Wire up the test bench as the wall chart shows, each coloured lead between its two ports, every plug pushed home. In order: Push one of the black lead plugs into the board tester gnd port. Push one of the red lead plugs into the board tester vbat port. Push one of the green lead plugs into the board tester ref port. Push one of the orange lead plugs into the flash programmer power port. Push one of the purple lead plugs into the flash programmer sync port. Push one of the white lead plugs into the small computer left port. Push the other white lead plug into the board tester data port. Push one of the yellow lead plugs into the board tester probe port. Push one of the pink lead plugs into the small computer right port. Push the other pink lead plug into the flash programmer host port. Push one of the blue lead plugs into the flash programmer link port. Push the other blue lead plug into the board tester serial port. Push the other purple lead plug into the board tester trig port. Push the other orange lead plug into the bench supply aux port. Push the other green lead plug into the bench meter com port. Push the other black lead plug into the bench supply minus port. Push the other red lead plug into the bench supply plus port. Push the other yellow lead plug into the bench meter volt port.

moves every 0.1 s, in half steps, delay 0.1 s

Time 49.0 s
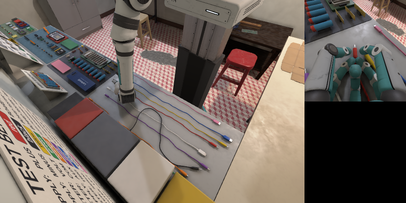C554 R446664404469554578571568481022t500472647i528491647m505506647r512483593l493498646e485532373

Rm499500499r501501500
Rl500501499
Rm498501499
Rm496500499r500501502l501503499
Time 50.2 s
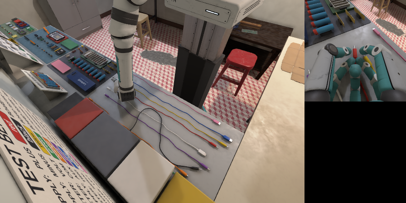C554 R446660404469555578571568481022t500472647i528491647m505506647r512483594l493497647e485528373

R499488502m498499499l504499498
Rm496501499l504503497
Rl503506497
Rm497501499l504507497
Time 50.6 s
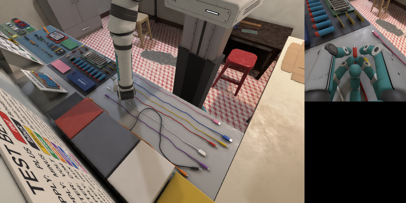C554 R446658404469554578571568481022t500472647i528491647m506505646r512483593l494496646e485525373

Rm497500498l504507496
Rm496498498l505507496
Rm496496497
Rm496494496l506504496
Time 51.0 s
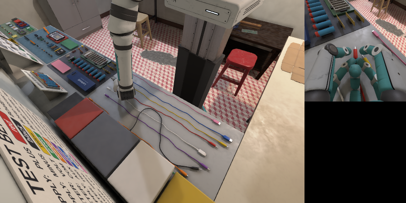C554 R446658404469554578571568481023t500472647i528491647m504508647r512483593l493500646e485526373

Rm497493496l507502496
R502498501500498500500m498492496l507500496
R503496497500494500500
R505494491500488500500
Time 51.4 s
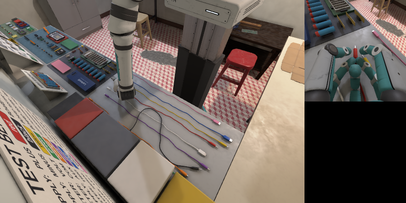C554 R446658404468554578571568482022t500472647i528491647m506506646r512483593l494497645e485526373

R507494486500482500500
R509492480499476502500
R510490476499470502500
R512488472502466501500
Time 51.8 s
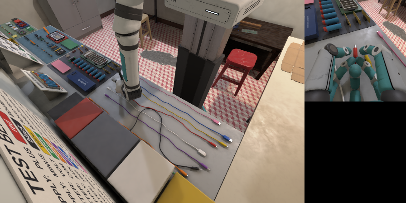C554 R448657400456554572573568493022t500472647i528491647m506505646r512483593l495496645e488523370

R512486470502464501500
R512486470501462503500
R512488472501462503500
R512488472500462500500
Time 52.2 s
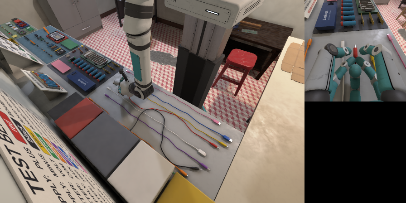C554 R450654393438553558571569514022t500472647i528491647m506505646r512483593l495496645e494520365

R510486472500462500500
R512486470501462503500
R517490470501462503500
R521492465499462502500
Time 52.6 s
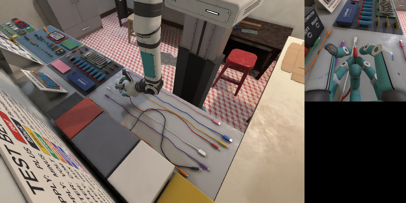C554 R452652385424551539564569534022t500472647i528491647m506504646r512483593l495496645e499518361

R526492460499462502500
R532494458499462502500
R537496454499462502500
R540498451499464502500
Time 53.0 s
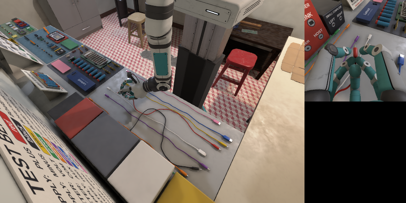C554 R458651375415551516551570550022t500472647i528491647m506504646r512483593l495496645e505517357

R543498449499464502500
R541498449499462502500
R541500449499462502500
R541500449499462502500
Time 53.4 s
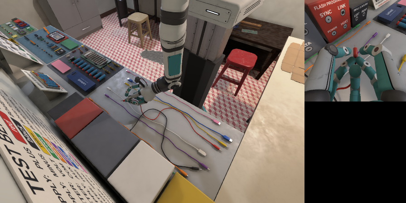C554 R467650363413549492534570562022t500472647i528491647m506504646r512483593l495496645e513519353

R541498449499462502500
R541498449499462502500
R541500449499462502500
R541504449497460501500
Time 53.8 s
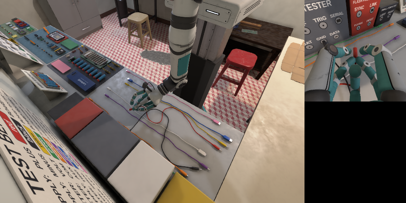C554 R476650351418548469515571569022t500472647i528491647m506504646r512483593l495496645e520521350

R539506448497462501500
R532510445497464501500
R524512443497464501500
R511514443498468499500
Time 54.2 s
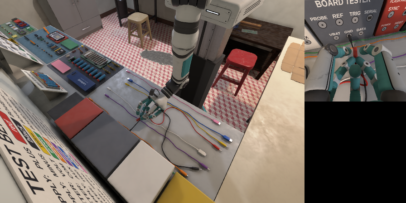C554 R485652338429547447495571570022t500472647i528491647m506504646r512483593l495496645e522524349

R498514444498474499500
R488512449499480502500
R483510458500486500500m496501499l499503500
R485506469498492499500m494502499l498505500
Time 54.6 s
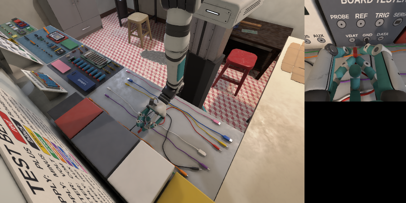C554 R484656326439546435482572567022t500472647i528491647m506504646r512483593l495496645e517526351

R487502483498496499500m494501499
R494500494m497499499l500505500
Rm499497499l503503499
Rm500497499l506501498
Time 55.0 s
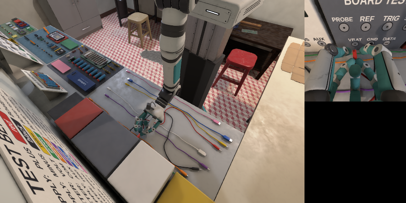C554 R482657322441546433481572567023t500472647i528491647m503509647r512483593l491500647e514527352

Rl508499496
Rl507497497
Rl505496498
Rm498498498l503497498
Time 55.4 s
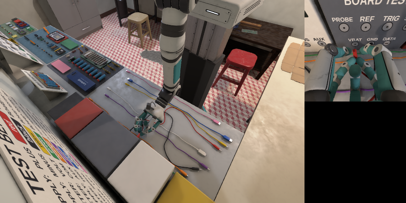C554 R482656322441546433481572567023t500472647i528491647m506507647r512483593l495497646e514527353

Rl499499500
Rl498502500
Rl498503500
Rl499503500
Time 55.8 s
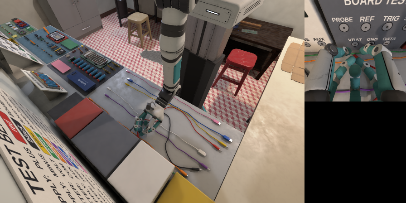C554 R482656322441546433481572567022t500472647i528491647m504506646r512483593l495495645e514527353

hold
Rl500502500
hold
hold
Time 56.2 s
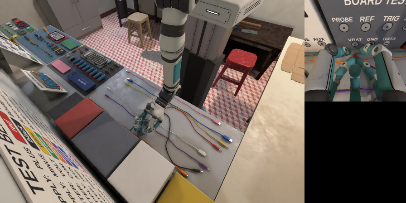C554 R482656322441546433481572567022t500472647i528491647m504506646r512483593l494497646e514527352

hold
hold
hold
hold
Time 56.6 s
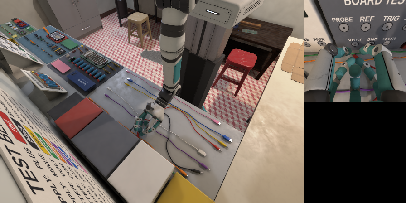C554 R482656322441546433481572567022t500472647i528491647m504506646r512483593l494497646e514527352

hold
hold
hold
hold
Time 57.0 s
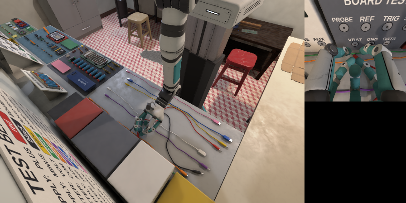C554 R482656322441546433481572567022t500472647i528491647m504506646r512483593l494497646e514527352

hold
hold
hold
hold
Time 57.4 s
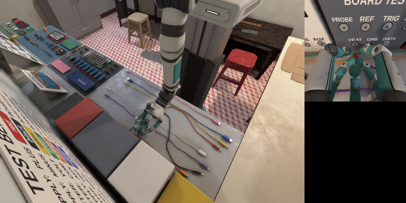C554 R482656322441546433481572567022t500472647i528491647m504506646r512483593l494497646e514527352

hold
Rm502503501l496500501
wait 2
Rm502503501l497499501
Rm502503501l497499501
Rl497499501
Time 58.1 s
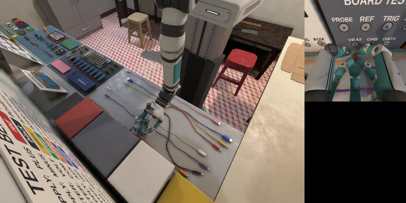C554 R482656322441546433481572567024t500472647i528491647m506509647r512483593l490497647e514527352

Rm502503500l497499500
Rm502503500l497499500
Rm502503500l497499500
Rm501501500l497499500
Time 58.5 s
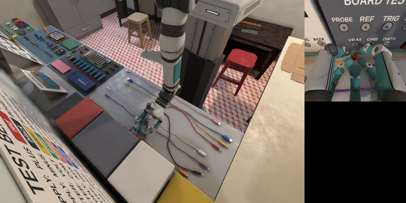C554 R482656322441546433481572567027t500472647i528491647m509512647r512483593l487496647e514527352

Rl499499500
Rm500499499l500500499
hold
hold
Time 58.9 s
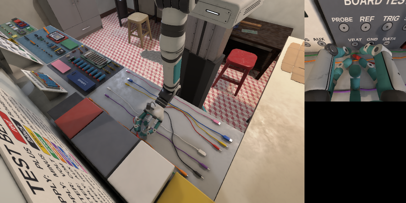C554 R482656322441546433481572567028t500472647i528491647m510513647r512483593l485495647e514527352

R498496506
R495494509503496497500
R492494510509490493500
R490494511514484490500
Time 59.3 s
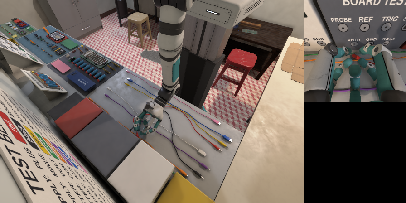C554 R482656323443548433480571567027t500472647i528491647m509513646r512483593l485495646e513526353

R486496510517478487500
R485498506520474484500
R487498506522474484500
R488496504522474486500
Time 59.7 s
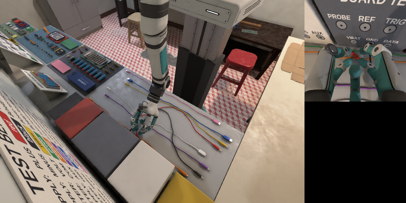C554 R479656324459562433475563573027t500472647i528491647m509513646r512483593l485495646e502517359

R490496505518480489500
R492498504513486494500
hold
R499498502503496499500
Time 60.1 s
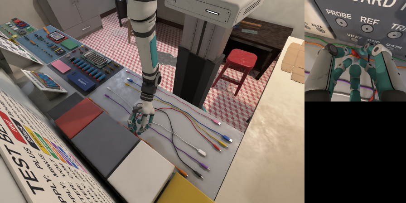C554 R478656324472572436469556577027t500472647i528491647m509512646r512483593l485495646e496510364

hold
hold
hold
R499498502503496503500
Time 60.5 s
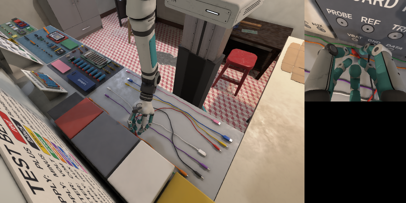C554 R478656324473572436468556577027t500472647i528491647m509512646r512483593l485495646e495509365

R500496500506490508500
R502496501507486511500
R502496501509486511500
R502496501509486511500
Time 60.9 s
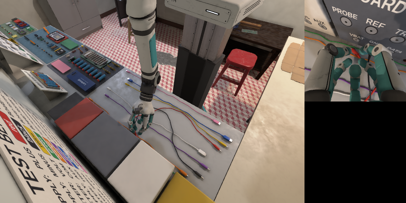C554 R478656324473573438460550577027t500472647i528491647m509512646r512483593l485495646e495508364

R502496501509484511500
R504496501509484511500
R502496501507484511500
R502496501507484511500
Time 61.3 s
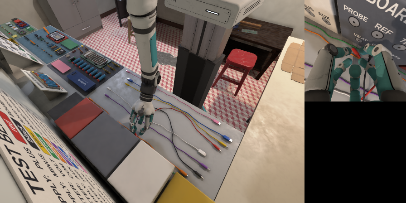C554 R479656324474575439447541574027t500472647i528491647m509512646r512483593l485495646e496507364

R502498501509484511500
R504498501508484513500
R502496501506484513500
R502496501506484513500
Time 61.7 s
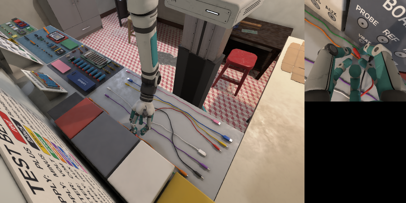C554 R479656323474576441435531569027t500472647i528491647m509512646r512483593l485495646e497506364

R502496501506484513500
R502498501506484513500
R499500502506484513500
R499500502506484513500
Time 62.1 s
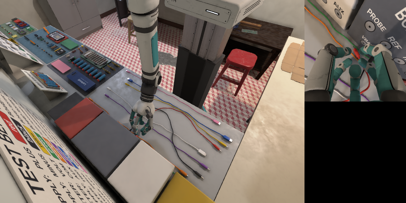C554 R479655323474576441424522562027t500472647i528491647m509512646r512483593l485495646e498506363

R500500500504484512500
R500500500504482512500
R499500502504482514500
R497500501504484514500
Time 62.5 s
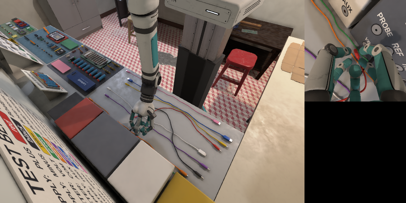C554 R479656323474576441415512552027t500472647i528491647m509512646r512483593l485495646e498506363

R497502501504484512500
R500502500504482512500
R499502502504482514500
R499500502504484514500
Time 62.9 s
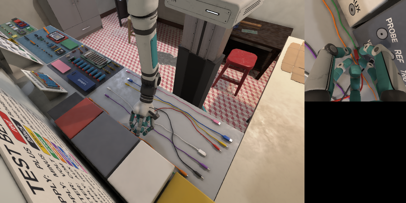C554 R479657322474575440409502541027t500472647i528491647m509512646r512483593l485495646e497507363

R499500502502484513500
R500500500502484511500
R499500502503486510500
R499498502500490506500
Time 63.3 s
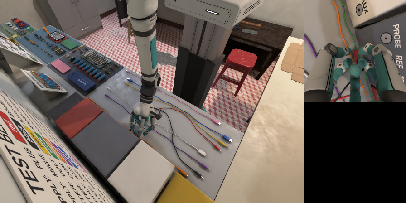C554 R479657322475574438405492530027t500472647i528491647m509512646r512483593l485495646e497508363

hold
R499498502500500500500
hold
hold
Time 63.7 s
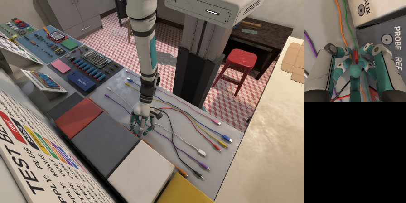C554 R479657322475574438404490527027t500472647i528491647m509512646r512483593l485495646e496509364

R497500503
R493502502
R490506503
R487508502
R487508502
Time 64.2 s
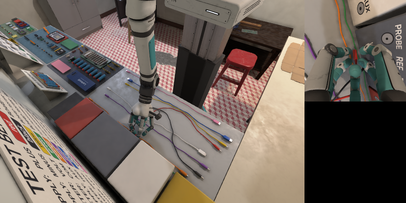C554 R478658322475574438404490527027t500472647i528491647m509512646r512483593l485495646e495510364

R490506503
R493504502499500502500
R495502502
hold
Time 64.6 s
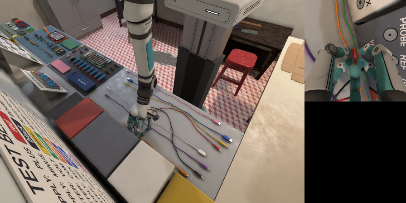C554 R475660322475574438404490527027t500472647i528491647m509512646r512483593l485495646e494512365

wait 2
Rm498497500l503501500
hold
Rl503501500
Rm498497500l503501500
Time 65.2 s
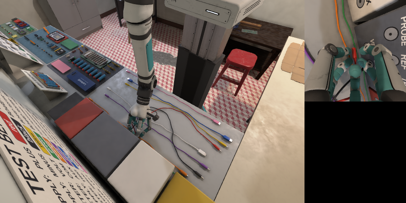C554 R475660322474574438404490527026t500472647i528491647m508511647r512483593l487496647e494512365

Rm498497500l503501500
Rm498497500l503501500
Rm497497499l504501500
Rm497497499l504501499
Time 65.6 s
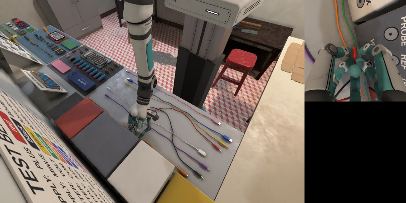C554 R475660322474574438404490527023t500472647i528491647m506508647r512483593l490497647e494512365

hold
hold
hold
R504498501499504497500
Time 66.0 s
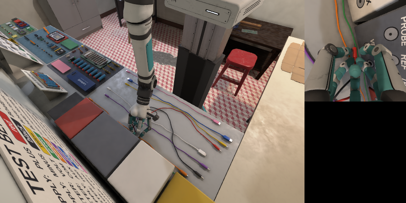C554 R475660322474574438404490527023t500472647i528491647m505507647r512483593l491497647e494512365

R506496502498510495500
R506494502495518490500
R506492502493524485500
R506494502490524486500
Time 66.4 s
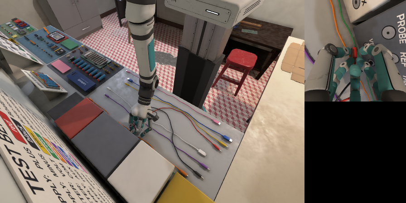C554 R476660322473574438407496536023t500472647i528491647m505507647r512483593l491497647e495512364

R506496502491520489500
R506496502493518489500
R504494501493518491500
R503496503493518491500
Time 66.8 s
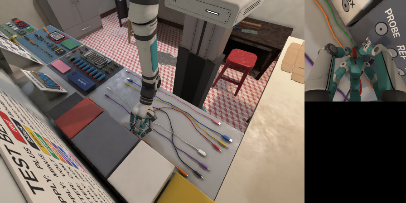C554 R477659322470573438414507550023t500472647i528491647m505507647r512483593l491497647e497511363

R503496503493516491500
R504496501493516491500
R504496501493518491500
R503496503491518490500
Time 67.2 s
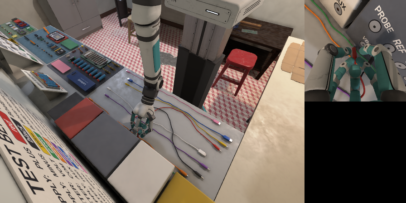C554 R478658322467572439421515560023t500472647i528491647m505507647r512483593l491497647e499511362

R503496503491516490500
R503496503493516491500
R503498503492516493500
R503498503490516492500l504501498
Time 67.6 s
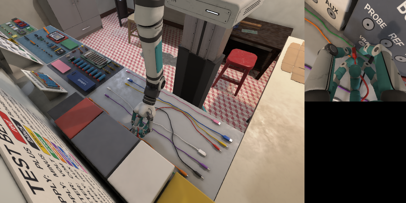C554 R478658322464570439431524568023t500472647i528491647m505507647r512483593l491497647e500512361

R505496504490516492500l505502497
R505496504490516492500l507503496
R505498504490516492500
R506498502487522489500l507503496
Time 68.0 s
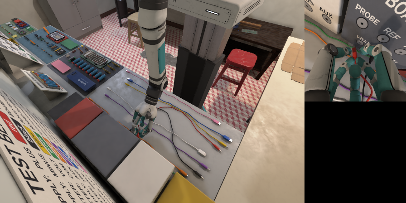C554 R479658322461568438441533574023t500472647i528491647m506506647r512483593l492497647e502513359

R508496503481528487500l505502497
R509496503479530488500l504502498
R509498505479530488500l503501498
R509498505476530490500
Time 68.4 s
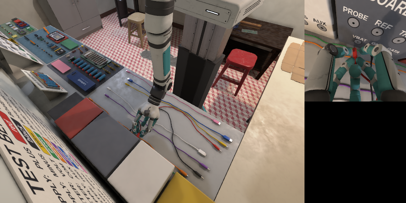C554 R480657322455564438460548578023t500472647i528491647m506506647r512483593l492497647e505515357

R507498505476528490500l504502497
R508498503477526492500l506502497
R506500502479524493500l507503496
R504500499485518495500
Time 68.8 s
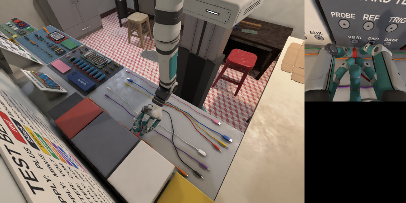C554 R482657323446557438480563575022t500472647i528491647m506506647r512483593l492497647e510519354

R503500499490510499500l504502497
R502500501496504501500l503501498
Rl502501499
hold
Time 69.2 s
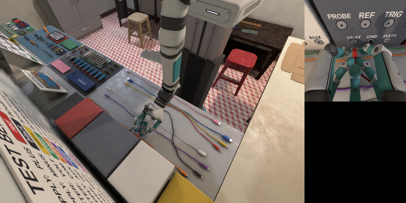C554 R482657322443554438486568572022t500472647i528491647m506506647r512483593l492497647e514522352

Rl505502497
Rl506503496
Rl507503496
Rl506502497
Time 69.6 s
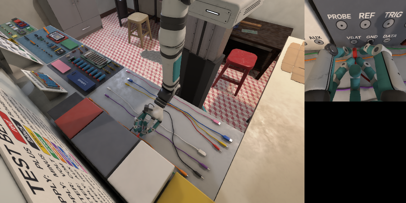C554 R482657322443554438486568572022t500472647i528491647m506506647r512483593l492497647e514522352

Rl503501498
R499498502497502503500
R500500500491502507500l502501499
R500502500488502511500l504502498
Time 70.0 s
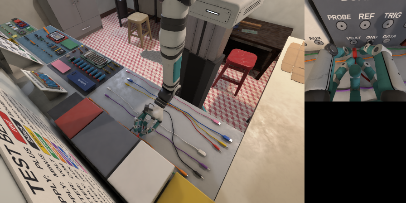C554 R482657322442552438486569571022t500472647i528491647m506506647r512483593l492497647e514523352

R500502500487502512500l506503497
R500500500491502507500l507503496
hold
Rl503501498
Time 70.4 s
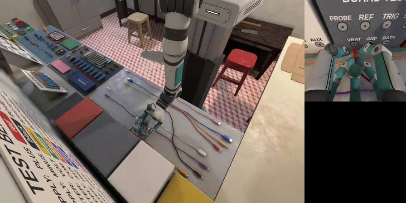C554 R482658321438544435482573566023t500472647i528491647m506506647r512483593l492498647e516529352

R501498504499500502500
Rl502501499
Rl503501498
Rl504502497
